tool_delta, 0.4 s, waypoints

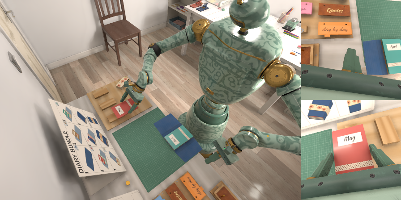R -143 790 575, -57 73 -39, -56 0 83, 89. L 272 780 248, -63 74 -23, -34 0 94, 0. Base. Camera 870, 0 79 62, 100 0 0

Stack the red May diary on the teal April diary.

R441354447501500499494 L500500500500500500500
